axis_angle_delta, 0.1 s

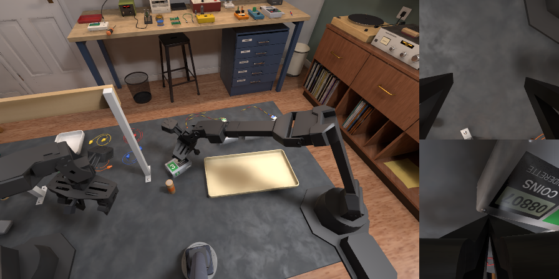R 393 30 40, 27 43 -86, -84 54 1, 0. L 154 253 161, -12 11 -99, 33 94 6, 66. Camera -84 -14 664, 64 -11 -76, -18 -98 0

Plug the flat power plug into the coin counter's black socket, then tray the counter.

right position: -1.1 -0.3 0.5; rotation: -0.57 0.32 0.76 1.2
left position: 0.0 0.0 0.0; rotation: 0.24 0.90 0.35 0.1
